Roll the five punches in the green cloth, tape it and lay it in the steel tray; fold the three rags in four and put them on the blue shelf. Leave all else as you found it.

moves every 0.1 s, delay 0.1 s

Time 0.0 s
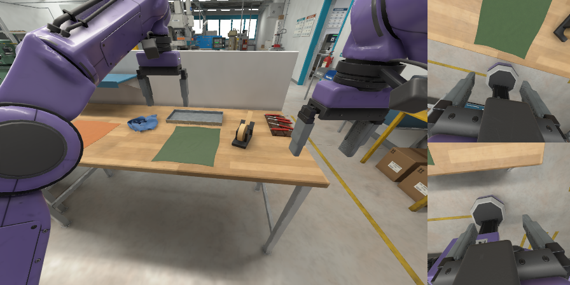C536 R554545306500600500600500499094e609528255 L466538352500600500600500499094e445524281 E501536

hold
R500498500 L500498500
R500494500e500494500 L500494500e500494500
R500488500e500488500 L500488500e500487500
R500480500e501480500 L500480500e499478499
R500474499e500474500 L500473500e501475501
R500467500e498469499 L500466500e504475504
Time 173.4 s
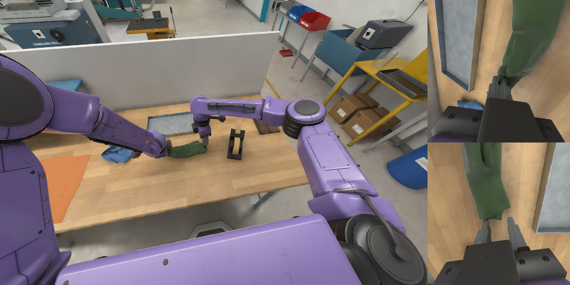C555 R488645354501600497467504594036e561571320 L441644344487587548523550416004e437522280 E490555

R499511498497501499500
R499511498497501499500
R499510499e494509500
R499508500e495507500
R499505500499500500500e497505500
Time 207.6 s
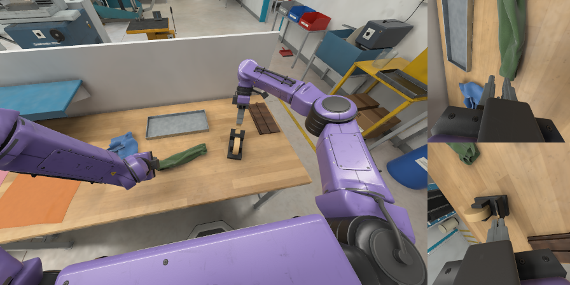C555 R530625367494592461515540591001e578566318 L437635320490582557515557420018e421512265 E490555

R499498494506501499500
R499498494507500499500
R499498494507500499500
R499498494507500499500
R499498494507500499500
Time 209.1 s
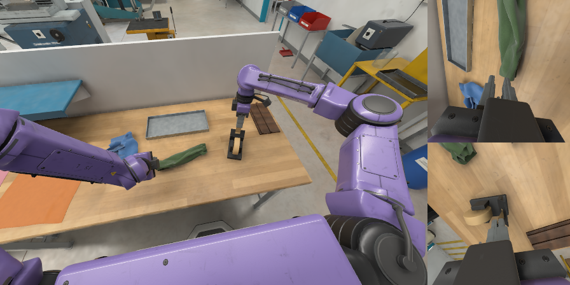C555 R529623360498599486516514598001e592561312 L437635320490582557515557420018e421512265 E490555

R499495494505500499500
R499494495505500500500
R499494495
R499494495503500500500
R499493495
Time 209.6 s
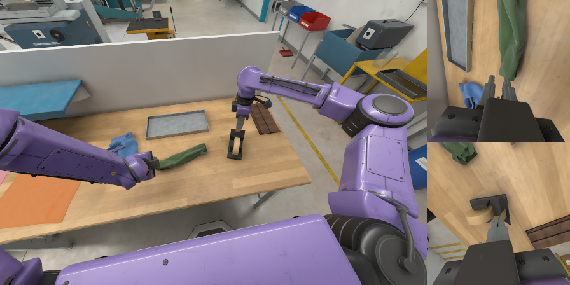C555 R529621358498600492516508598001e595559310 L437635320490582557515557420018e421512265 E490555

R499492496
R499492497e501498499
R499492497e500500500
R500493498
R500494498
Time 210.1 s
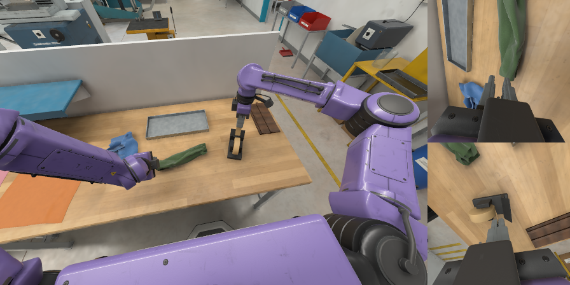C555 R529618357498600493516508598001e596558310 L437635320490582557515557420018e421512265 E490555

hold
hold
hold
hold
R491498496500498500500
R481496492499495500500
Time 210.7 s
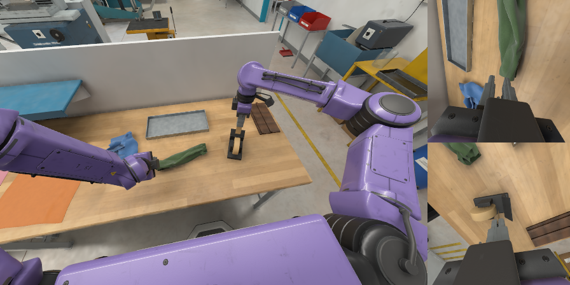C555 R528617356498600492516508598001e596558309 L437635320490582557515557420018e421512265 E490555

R467494486499491499500
R458493482498488499500e473494512
R451495479498486500500e468497514
R449498476497486500500e465499514
R449503474496485500500e464501513
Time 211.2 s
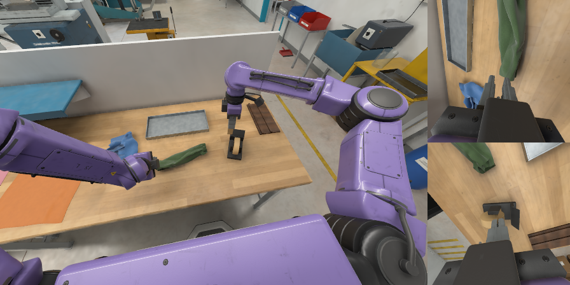C555 R513615350501599490501510599001e586556314 L437635320490582557515557420018e421512265 E490555

R450508473496486500500e461504513
R450511473496486500500
R451514472496486500500
R451515472496486500500
R452516472496486499500e457510506
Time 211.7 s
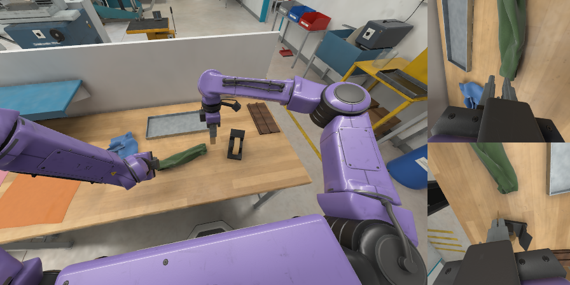C555 R495619340504599485484515598001e570557318 L437635320490582557515557420018e421512265 E490555

R452515472496486499500e453513505
R452515472496486500500
R452517474496486500500
R452520476495486500500
R453526481494489499500
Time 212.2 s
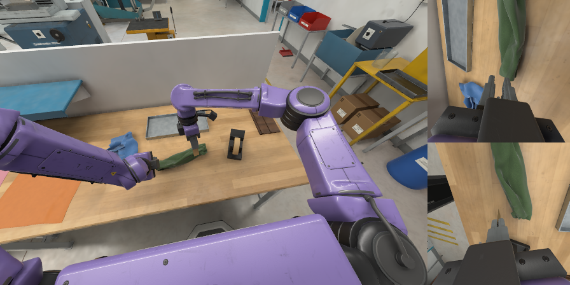C555 R477625330508598481466521592001e551562319 L437635320490582557515557420018e421512265 E490555

R457530487493494498500e447525490
R465529493494497498500e454526489 Le501501497
R474525497495499498500
R485516499497500499500
R493509500
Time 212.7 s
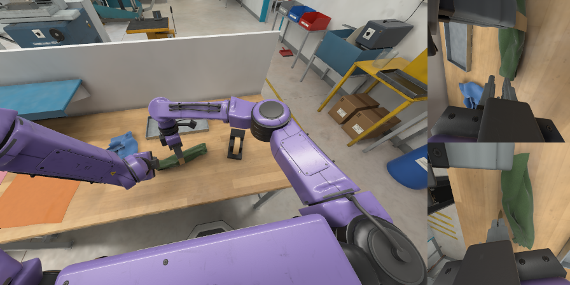C555 R462635325513595473460530587001e534570315 L437635320490582556515557420018e422512265 E490555

hold
hold
hold
hold
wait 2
R499500502
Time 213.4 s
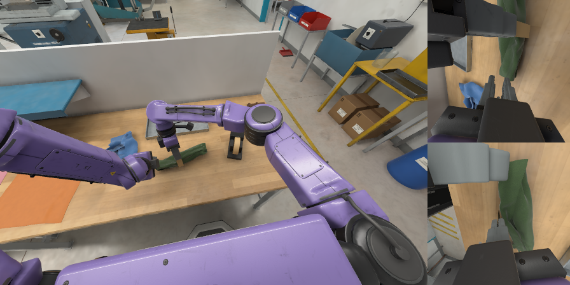C555 R461636325513595472461531587001e533571315 L437635320490582557515557420018e421512265 E490555

R497501504
R495502507499500500500
R493503509
R493504510
R493506510
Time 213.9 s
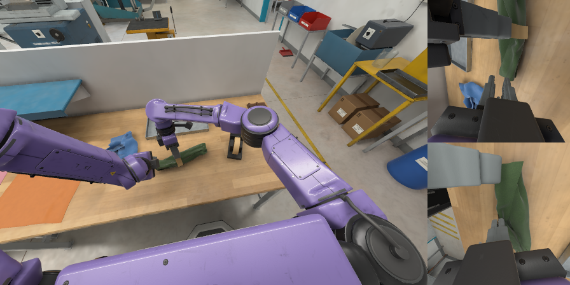C555 R459637328513595471461532586001e529572313 L437635320490582557515557420018e421512265 E490555

R494507510
R495508510
R495509509
R496511509
R496512507
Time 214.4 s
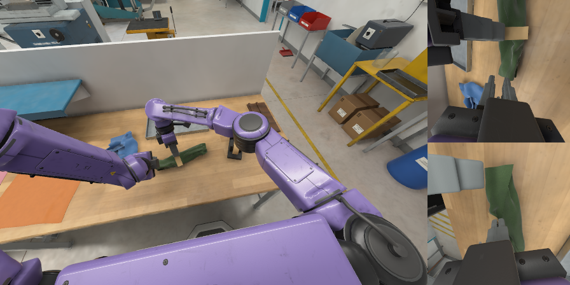C555 R457641332513595471461532586001e524575310 L437635320490582557515557420018e421512265 E490555

R497512507
R497510505
R498508504
R499505503
hold
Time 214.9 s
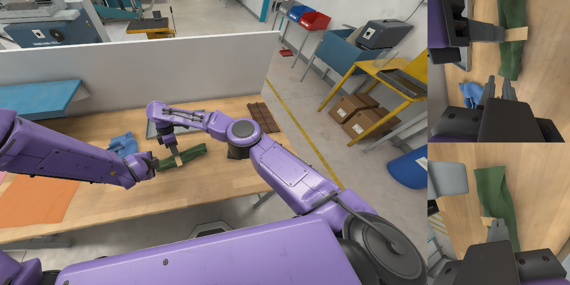C555 R456644334513595471461531586001e520578308 L437635320490582557515557420018e421512265 E490555

hold
R500500500
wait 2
R499501501502500500500
R499503503504500502500
R498505504506500503500
R498506505507500504500
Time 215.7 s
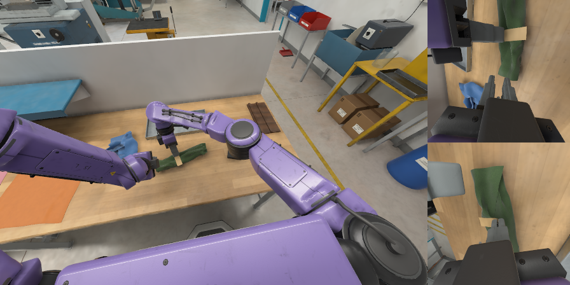C555 R456645334512596474460529587001e521577309 L437635320490582557515557420018e421512265 E490555

R498507504507500503500
R499507503505500502500
R500508501504500502500
R500508501503500502500
R500508500
